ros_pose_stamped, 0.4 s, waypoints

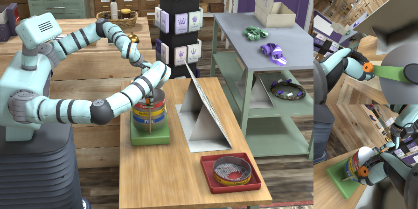R 556 -69 1005, 0 0 -100, -25 97 0, 28, tips 13 19 104, 18 61 106, 3 59 106. L 557 128 1006, 0 0 -100, -71 -70 0, 29, tips 13 -18 105, 18 -60 106, 3 -60 106. Base. Camera 487 -1530 1847, 6 86 -51, 100 -7 -1
right_pose: {position: {x: 0.5562, y: -0.0693, z: 1.0054}, orientation: {x: 0.124, y: -0.992, z: 0.000, w: 0.001}}
right_gripper: {position: 0.0283}
right_thumb: {thumb_x: 0.0127, thumb_y: 0.0191, thumb_z: 0.1044}
right_index: {index_x: 0.0181, index_y: 0.0612, index_z: 0.1057}
right_middle: {middle_x: 0.0030, middle_y: 0.0588, middle_z: 0.1058}
left_pose: {position: {x: 0.5571, y: 0.1283, z: 1.0061}, orientation: {x: 0.923, y: -0.386, z: 0.002, w: 0.000}}
left_gripper: {position: 0.0288}
left_thumb: {thumb_x: 0.0125, thumb_y: -0.0184, thumb_z: 0.1049}
left_index: {index_x: 0.0178, index_y: -0.0598, index_z: 0.1057}
left_middle: {middle_x: 0.0035, middle_y: -0.0598, middle_z: 0.1057}
base: {forward: 0.0000, left: 0.0000, turn_left: 0.000}

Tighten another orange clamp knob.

right_pose: {position: {x: 0.5552, y: -0.0691, z: 1.0057}, orientation: {x: -0.214, y: -0.977, z: 0.003, w: 0.000}}
right_gripper: {position: 0.0110}
right_thumb: {thumb_x: 0.0140, thumb_y: 0.0338, thumb_z: 0.1004}
right_index: {index_x: 0.0171, index_y: 0.0490, index_z: 0.1025}
right_middle: {middle_x: 0.0033, middle_y: 0.0537, middle_z: 0.1037}
left_pose: {position: {x: 0.5559, y: 0.1277, z: 1.0065}, orientation: {x: 0.743, y: -0.670, z: -0.001, w: 0.002}}
left_gripper: {position: 0.0110}
left_thumb: {thumb_x: 0.0146, thumb_y: -0.0355, thumb_z: 0.0998}
left_index: {index_x: 0.0168, index_y: -0.0485, index_z: 0.1026}
left_middle: {middle_x: 0.0034, middle_y: -0.0552, middle_z: 0.1031}
